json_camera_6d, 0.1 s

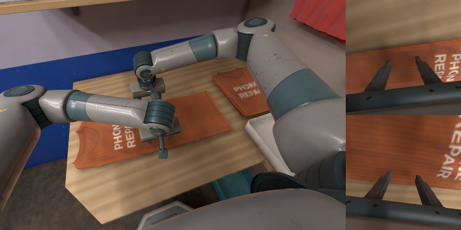R -106 -41 727, -5 47 88, -96 22 -18, 68. L -55 99 622, -9 37 93, -96 23 -18, 68. Base. Head -20 52. Camera 1404, 0 -61 -79
{"right": {"position": [-0.106, -0.041, 0.727], "rotation": [0.275, 0.855, -0.439, -0.960, 0.219, -0.176], "gripper": 0.068}, "left": {"position": [-0.055, 0.099, 0.622], "rotation": [0.274, 0.903, -0.331, -0.958, 0.225, -0.179], "gripper": 0.068}, "base": [0.000, 0.000, 0.000], "head": [-0.349, 0.908]}

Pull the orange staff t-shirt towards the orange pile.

{"right": {"position": [-0.108, -0.037, 0.730], "rotation": [0.288, 0.852, -0.438, -0.956, 0.229, -0.183], "gripper": 0.068}, "left": {"position": [-0.052, 0.101, 0.626], "rotation": [0.283, 0.903, -0.325, -0.955, 0.234, -0.181], "gripper": 0.069}, "base": [0.000, 0.000, -0.001], "head": [-0.350, 0.908]}
